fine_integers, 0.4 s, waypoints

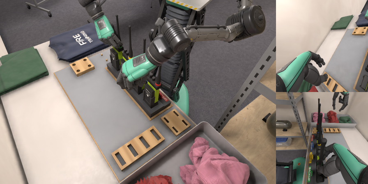R 366 -100 232, -46 16 -87, 61 77 -18, 24, tips 15 28 125, 24 67 126, 6 66 126, -10 40 66, -21 39 59. L 581 177 313, 0 -2 -100, -70 71 -1, 30, tips 15 -24 124, 24 -69 126, 7 -69 125, -10 -40 66, -22 -39 59. Base. Camera 888 441 786, -48 -39 -79, -63 78 0
36604,-9991,23239,-9149,-24652,97,2397,1475,2764,12470,2405,6687,12571,586,6636,12557,-981,4020,6598,-2143,3922,5907,58139,17693,31266,11877,-28970,217,2957,1536,-2443,12412,2382,-6879,12567,653,-6922,12511,-967,-3966,6581,-2163,-3910,5947,0,0,0

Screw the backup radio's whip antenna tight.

36568,-9635,23362,2301,-26535,3015,1010,1483,3162,12482,2407,5652,12582,585,5658,12562,-985,4021,6571,-2131,3935,5907,58161,17738,31256,11871,-28962,239,2954,1534,-2399,12419,2380,-6965,12558,629,-6905,12509,-970,-3981,6533,-2149,-3919,5949,4,-9,-3
